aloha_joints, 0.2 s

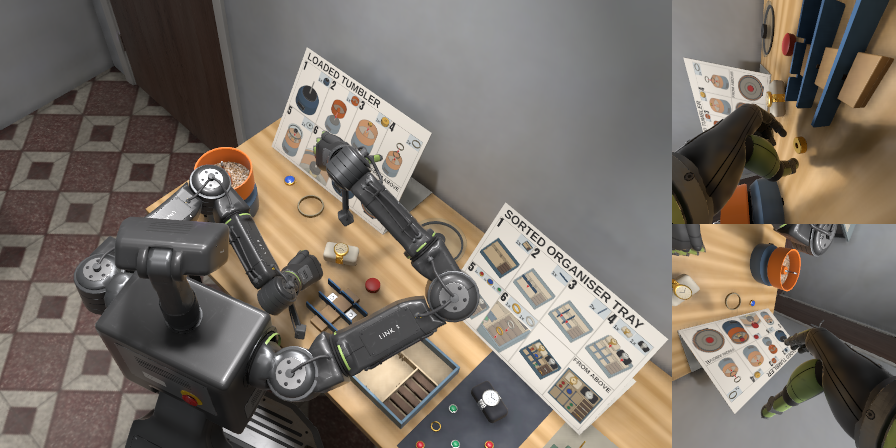R joints 114 43 -73 109 88 -74 -46, 497 -114 357, 82 -17 -55, -1 95 -31, 96, tips 15 -12 123, 21 106 124, 4 106 125, -13 107 122, -28 104 102. L joints 86 -5 -104 118 39 -115 72, 358 -40 34, 35 54 -76, -84 54 0, 24, tips 15 -19 124, 15 -74 125, 6 -43 74, -10 -40 66, -22 -38 59. Torso joints 317. Base. Camera -410 -533 1522, 51 26 -82, 44 -90 -1
[1.494, -0.090, -1.811, 2.058, 0.682, -2.007, 1.250, 0.25, 0.015, -0.019, 0.124, 0.015, -0.074, 0.125, 0.006, -0.043, 0.074, -0.010, -0.040, 0.066, -0.022, -0.038, 0.059, 1.991, 0.755, -1.270, 1.897, 1.534, -1.294, -0.797, 1.00, 0.015, -0.012, 0.123, 0.021, 0.106, 0.124, 0.004, 0.106, 0.125, -0.013, 0.107, 0.122, -0.028, 0.104, 0.102, 0.317, 0.000, 0.000, 0.000]

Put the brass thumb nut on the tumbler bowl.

[1.478, -0.091, -1.827, 2.069, 0.640, -2.014, 1.219, 0.26, 0.015, -0.019, 0.124, 0.015, -0.074, 0.125, 0.006, -0.043, 0.074, -0.010, -0.040, 0.066, -0.021, -0.038, 0.059, 1.991, 0.755, -1.270, 1.898, 1.533, -1.293, -0.796, 1.00, 0.015, -0.012, 0.123, 0.021, 0.106, 0.124, 0.004, 0.106, 0.125, -0.013, 0.107, 0.122, -0.028, 0.104, 0.102, 0.318, 0.000, 0.000, 0.001]
